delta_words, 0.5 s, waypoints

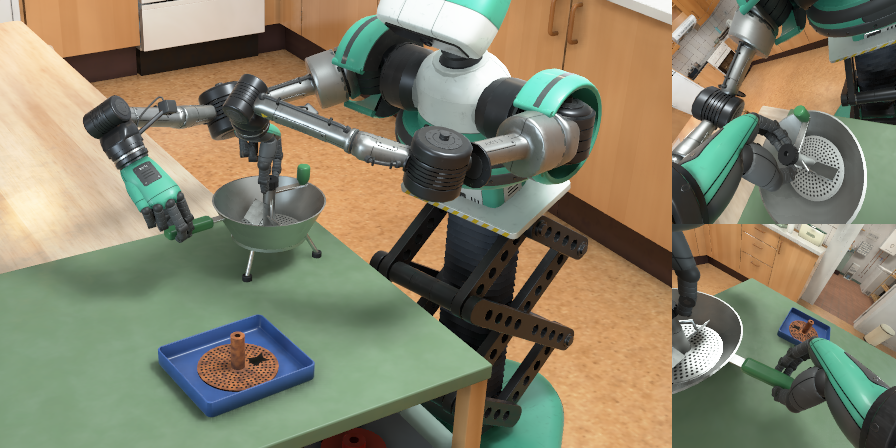R -243 917 1676, 22 96 15, 59 0 -80, 19, tips 15 29 124, 24 62 126, 7 63 125, -10 43 56, -22 42 51. L -96 876 1789, 1 100 0, -14 0 -99, 28, tips 14 -25 124, 24 -69 125, 6 -67 125, -10 -41 57, -22 -42 51. Base. Camera 1034, 1 47 88, 100 -3 0

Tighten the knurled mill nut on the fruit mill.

R right 0 tipaway 0 close 15t502521493i498488496m499492497r500499500l500500500 L right 3 near 2 ccw 62 open 14t501506500i500495500m500492500r500501506l500502506 B500500500
